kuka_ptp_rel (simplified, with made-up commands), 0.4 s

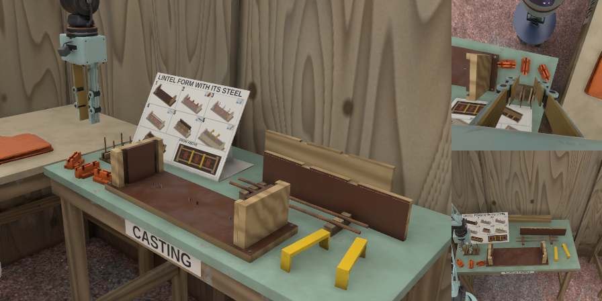R joints 1 16 141 1 24 -6, 479 -6 1043, 0 1 -100, -6 100 1, 44. Torso joints 153. Base. Camera -303 -1282 1462, 70 63 -35, 67 -74 2

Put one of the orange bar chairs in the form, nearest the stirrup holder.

PTP_REL {A1 1.37, A2 8.77, A3 5.59, A4 0.41, A5 -14.15, A6 -2.71}
